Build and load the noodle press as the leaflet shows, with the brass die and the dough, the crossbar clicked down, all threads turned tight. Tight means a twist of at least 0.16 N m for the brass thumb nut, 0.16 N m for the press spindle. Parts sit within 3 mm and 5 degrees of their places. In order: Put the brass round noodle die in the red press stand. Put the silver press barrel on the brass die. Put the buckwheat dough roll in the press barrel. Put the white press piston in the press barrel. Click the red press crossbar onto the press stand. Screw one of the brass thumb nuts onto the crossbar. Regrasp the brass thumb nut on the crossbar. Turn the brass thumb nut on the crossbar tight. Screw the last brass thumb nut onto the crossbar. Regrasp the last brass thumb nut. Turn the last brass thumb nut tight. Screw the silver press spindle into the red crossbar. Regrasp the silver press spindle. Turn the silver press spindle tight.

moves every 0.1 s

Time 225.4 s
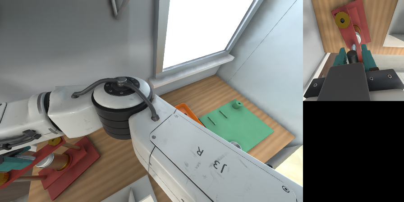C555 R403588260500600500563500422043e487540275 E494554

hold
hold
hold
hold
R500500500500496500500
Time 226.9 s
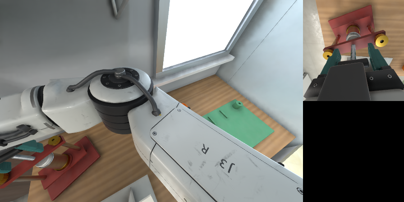C555 R403588260500600500570500572069e488536276 E494554

R500500500500448500500e501494501
R500500500500448500500
R500499500500447500500
R500500499500447500500e500498500
R501500500501447500500
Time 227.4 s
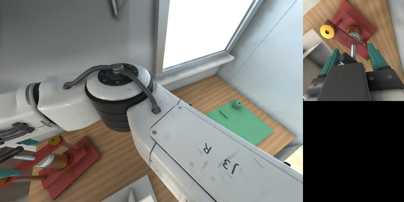C555 R403588260500600500480500598069e488534277 E494554

R501499500501450500500e501495501
R500499500500469500500
R499499500500489500500
R500500500
R500500500500500500500
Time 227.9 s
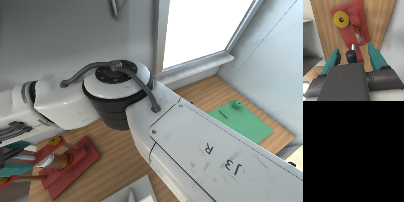C555 R403588260500600500437500578069e488533277 E494554

hold
R500500500500500500460
R501499499500500500460
R501499499500500500460
hold
R500500500500500500460
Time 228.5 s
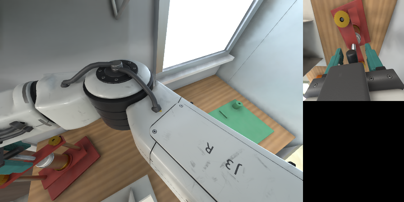C555 R403588260500600500437500578051e488533277 E494554

R500500500500500500460
R500500500500500500460
R500499500500500500466
hold
hold
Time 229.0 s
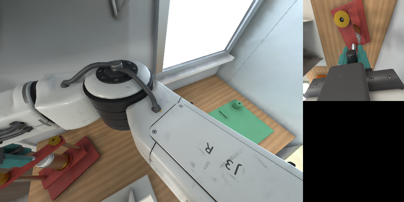C555 R403588260500600500437500577021e488533277 E494554

R500500500500504500500
R500500500500520500500
R500500500500538500500
R500500500500547500500e500501500
R500500500500549500500
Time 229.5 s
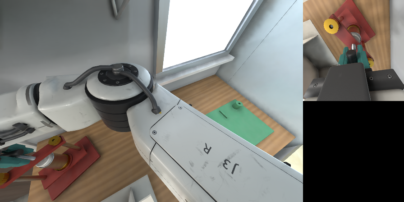C555 R403588259500600500478500598021e488534277 E494554

R500500501500549500500
R500500501500549500500e500501500
R500500501500549500500
R500500501500549500500
R500500501500549500500e501503500
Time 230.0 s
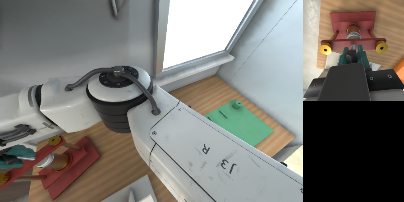C555 R403588259500600500563500578021e488536276 E494554

R500500501500549500500
R500500501500549500500
R500500502500550500500e501503500
R500500502500550500500
R500500502500546500500
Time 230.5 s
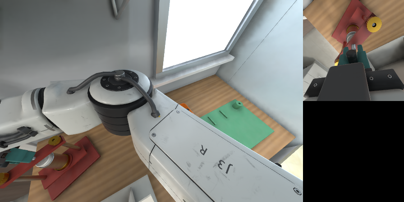C555 R403588259500600500600500498021e487538276 E494554

R500500502500529500500
R501500502500512500500
hold
hold
R501500502500504500539
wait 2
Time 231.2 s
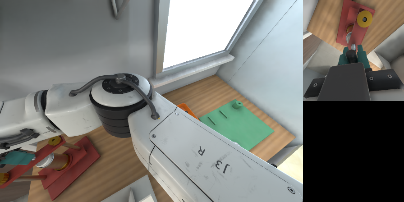C555 R403588259500600500597500475021e487539276 E494554

hold
R500500500
hold
R500499499
R500499500500500500500
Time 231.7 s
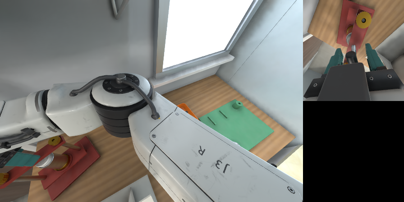C555 R403588260500600500596500472060e487539276 E494554

R500498500
R500492500
R501485503e500489502
R504485514e505489506
R508490526e511494510
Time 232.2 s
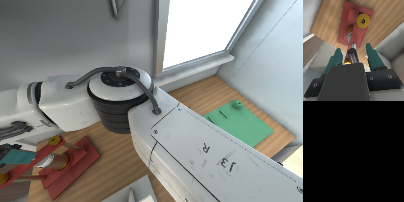C555 R403584261500600500596500473060e488536277 E494554

R519497530e519499517
R530501526
R542505515
R549505502
R552503490e545500525
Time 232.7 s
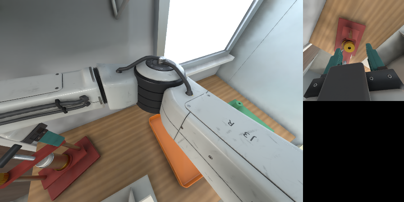C555 R421585272500600500596500473060e505539289 E494554

R551502483e543490522
R543502483e533494515
R531503486e521502508
R516502492e511501504
Re503500501
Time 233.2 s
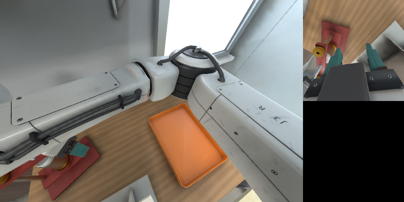C555 R440586265500600500596501472060e520538296 E494554

hold
R500500499
hold
hold
hold
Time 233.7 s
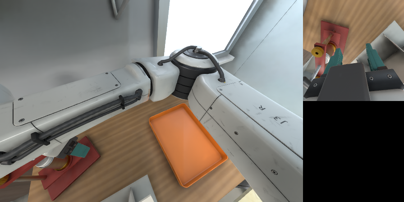C555 R441586265500600500596500472060e520538296 E494554

hold
hold
hold
hold
hold
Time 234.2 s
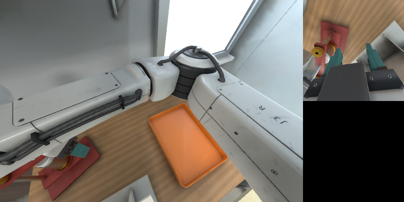C555 R441586265500600500596500472060e520538296 E494554

done
